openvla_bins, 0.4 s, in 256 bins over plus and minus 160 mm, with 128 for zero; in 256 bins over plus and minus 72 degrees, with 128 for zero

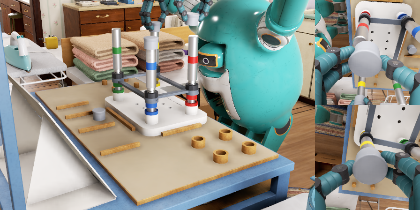R -9 -285 1399, -1 95 31, -70 21 -68, 31, tips 0 -23 144, 12 26 146, -12 24 146. L 101 -265 1168, -7 87 49, -86 19 -47, 30, tips 0 23 144, 12 -24 146, -12 -24 146. Base. Camera 516, 0 -94 -35

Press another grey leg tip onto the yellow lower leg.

128 128 128 128 128 128 32 128 128 128 128 128 128 128 128 128 130 139 139 128 129 128 31 128 128 128 128 128 128 128 128 128 128 128 128
